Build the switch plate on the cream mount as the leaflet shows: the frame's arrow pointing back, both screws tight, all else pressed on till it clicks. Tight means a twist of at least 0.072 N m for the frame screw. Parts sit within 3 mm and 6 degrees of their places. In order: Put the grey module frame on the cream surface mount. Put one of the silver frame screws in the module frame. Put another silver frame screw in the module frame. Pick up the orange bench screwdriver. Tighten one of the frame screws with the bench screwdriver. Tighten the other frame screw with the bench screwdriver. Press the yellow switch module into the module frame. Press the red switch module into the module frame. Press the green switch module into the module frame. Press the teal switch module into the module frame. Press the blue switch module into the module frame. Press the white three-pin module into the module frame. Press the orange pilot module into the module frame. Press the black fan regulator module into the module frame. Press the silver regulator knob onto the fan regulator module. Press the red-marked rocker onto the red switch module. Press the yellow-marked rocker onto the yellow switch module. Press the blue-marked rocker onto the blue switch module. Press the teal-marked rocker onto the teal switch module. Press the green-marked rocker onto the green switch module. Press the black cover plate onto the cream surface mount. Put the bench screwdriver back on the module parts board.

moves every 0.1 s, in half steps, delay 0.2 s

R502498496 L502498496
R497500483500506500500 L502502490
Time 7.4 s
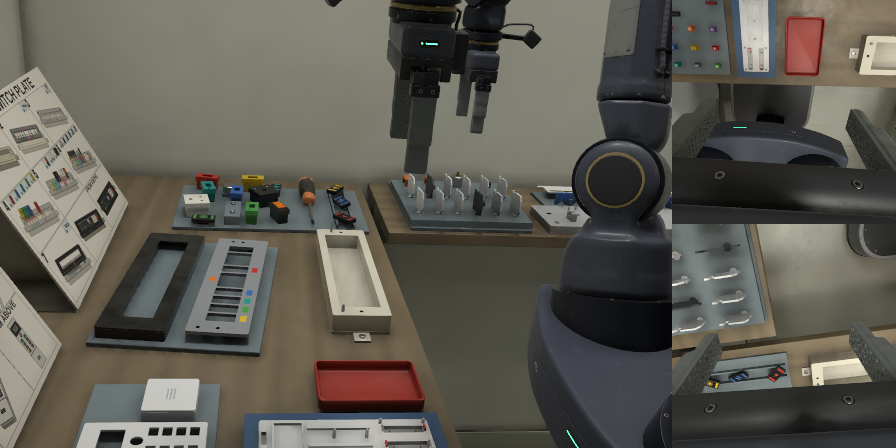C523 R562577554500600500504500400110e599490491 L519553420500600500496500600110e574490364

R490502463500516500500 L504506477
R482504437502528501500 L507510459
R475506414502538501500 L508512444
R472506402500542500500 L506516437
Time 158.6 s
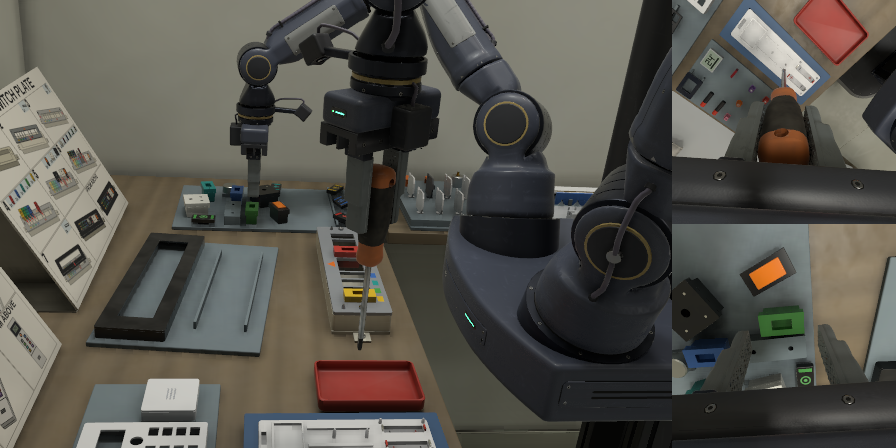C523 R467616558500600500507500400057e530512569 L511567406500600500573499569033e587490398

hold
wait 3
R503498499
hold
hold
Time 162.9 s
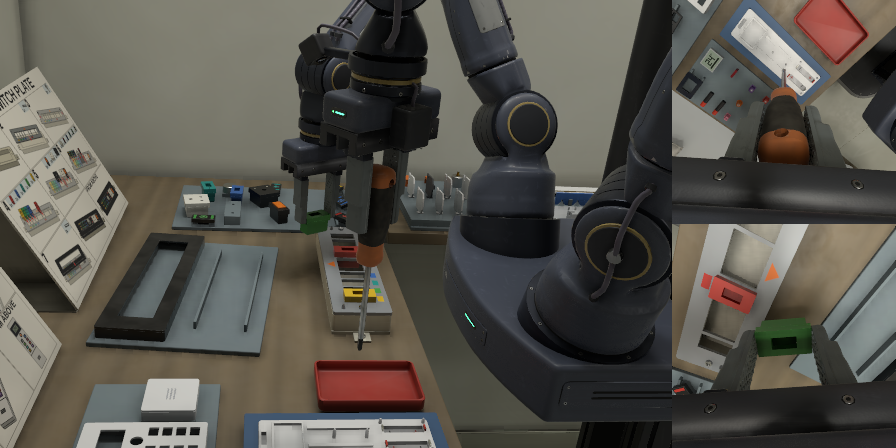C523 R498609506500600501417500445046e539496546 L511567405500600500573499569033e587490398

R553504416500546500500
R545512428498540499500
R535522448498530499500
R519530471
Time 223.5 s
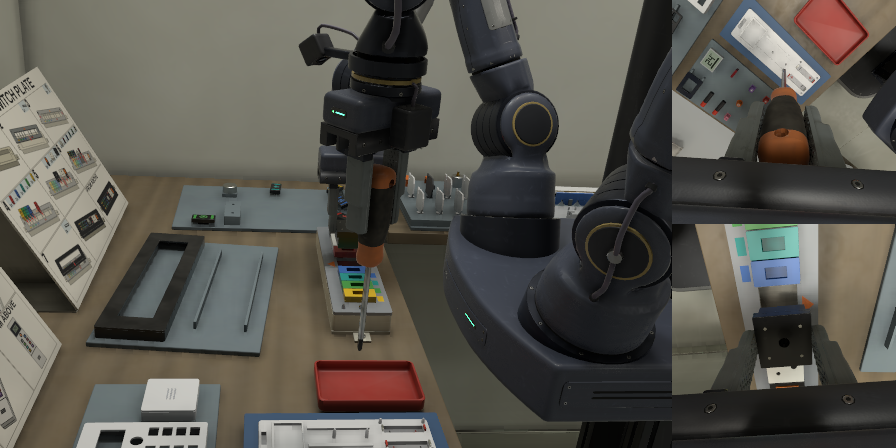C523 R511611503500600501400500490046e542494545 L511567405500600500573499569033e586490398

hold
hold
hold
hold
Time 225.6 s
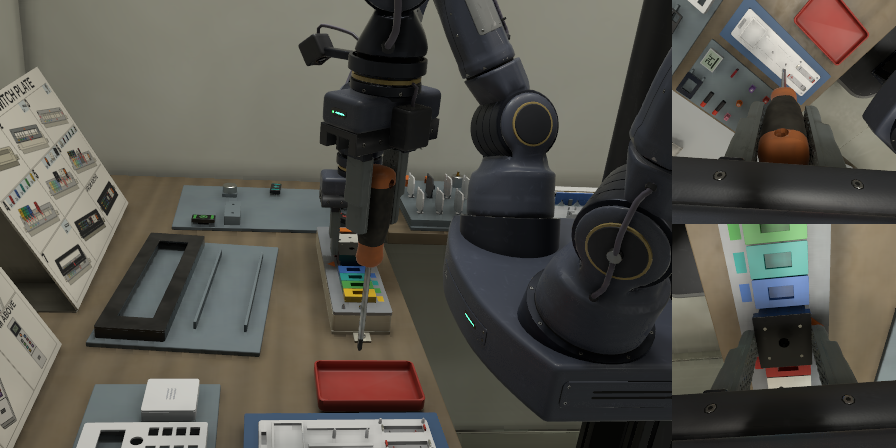C523 R512620502500600500400500490046e534497542 L511567405500600501573499569033e587490398

R500510500
R500510500
R503510499
R503510499
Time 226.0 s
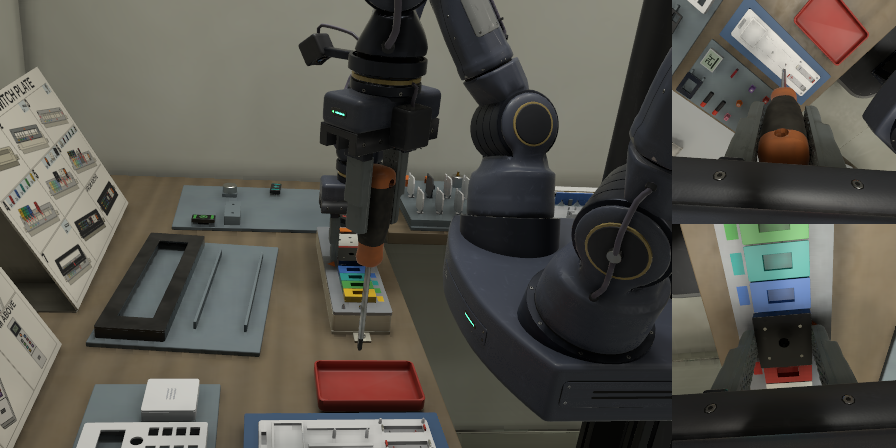C523 R512622502500600500400500490046e532498540 L511567405500600501573499569033e587490398

R503510499
R503512499
R503516499500500500500
R503520499
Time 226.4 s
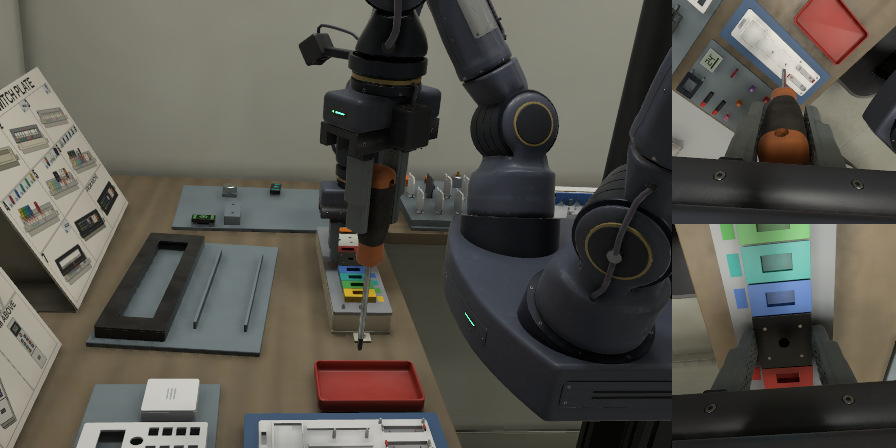C523 R512624502500600500400500490046e530499539 L511567405500600501573499569033e587490398

R500500500
hold
hold
hold
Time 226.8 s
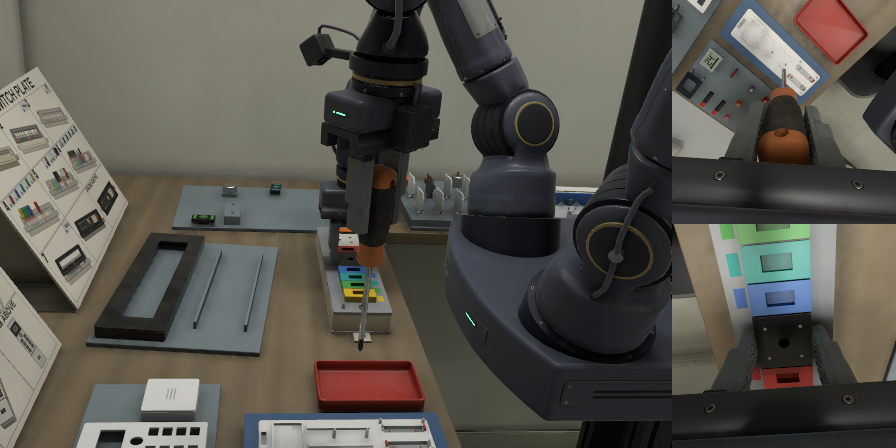C523 R512624502500600500400500490046e530499539 L511567405500600501573499569033e586490398

hold
hold
R503498499
R503496499
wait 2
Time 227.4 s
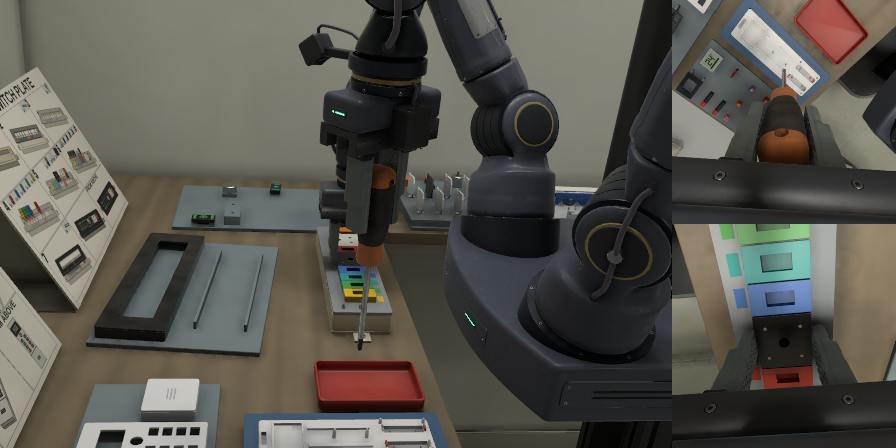C523 R512624502500600500400500490046e531499539 L511567405500600501573499569033e586490398

R503498499
R503500499500500500515
R503500499500500500511
hold
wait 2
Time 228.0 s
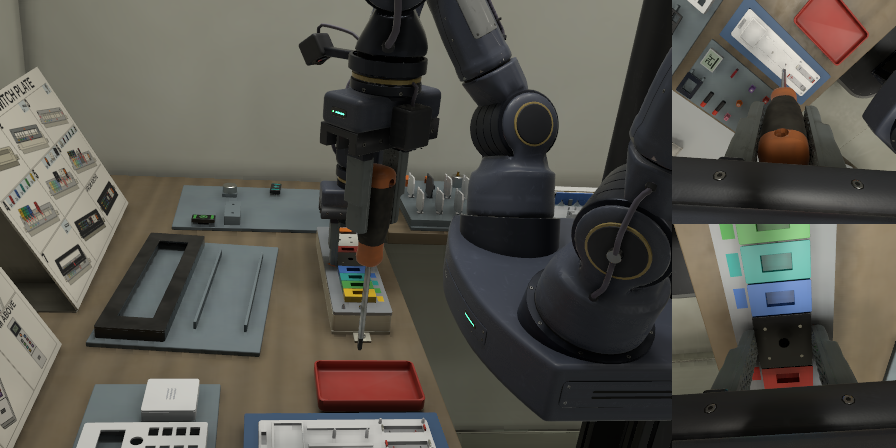C523 R512624502500600500400500490048e531499539 L511567405500600501573499569033e587490398

hold
R501496503
R498474505
R491450516500500500485
R472450542
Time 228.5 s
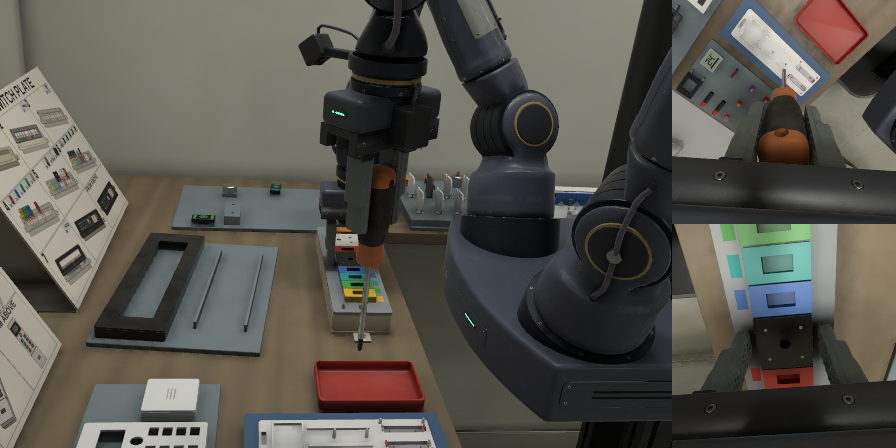C523 R512624502500600500400500490057e531499539 L511567405500600501573499569033e587490398

R453466571
R443484588
R438494593
R439500591
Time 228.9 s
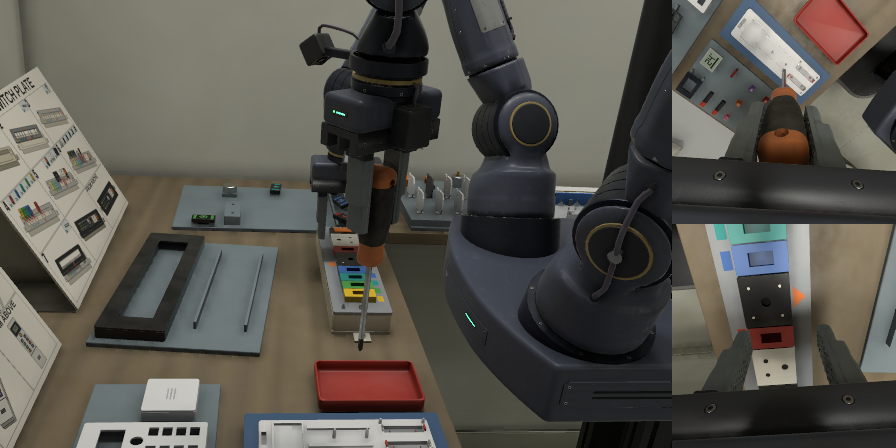C523 R506615510500600500400500490048e539496548 L511567405500600501573499569033e587490398

R441500592
R438500593
R438498593e485522533
R439498591
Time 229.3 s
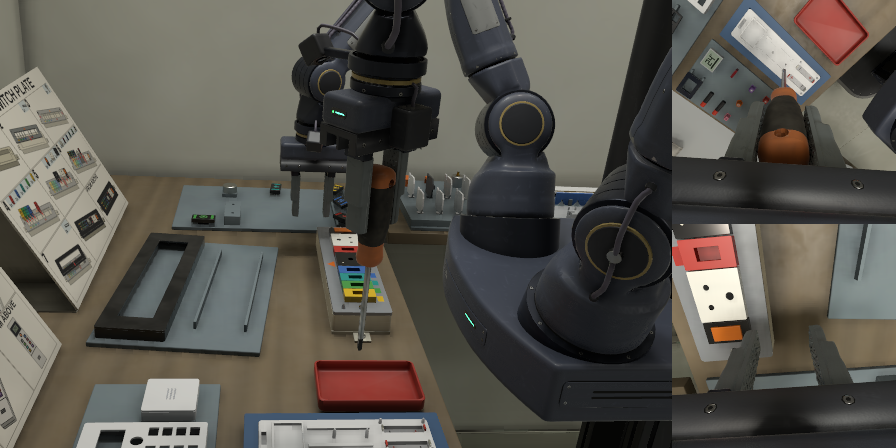C523 R493615530500600500400500490042e540498555 L511567405500600501573499569033e587490398

R439500591
R438500593
R438500593
R439498591
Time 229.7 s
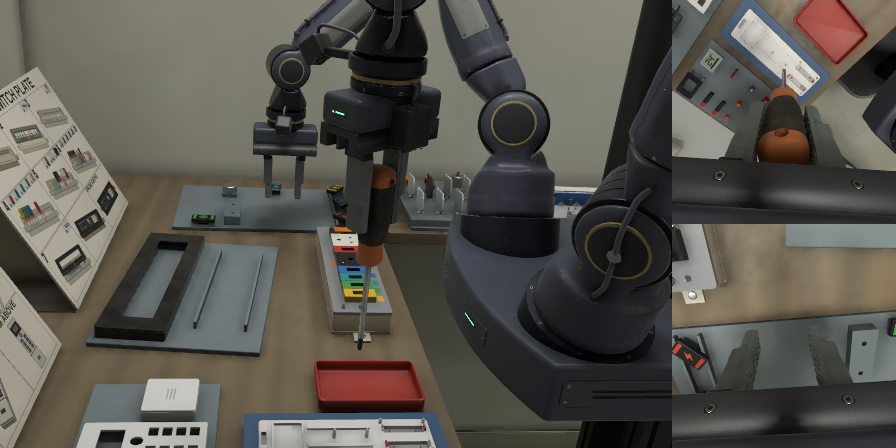C523 R480615550500600500400500490042e536503561 L511567405500600501573499569033e587490398

R440498589
R439498591
R440500589e466554533
R446502581
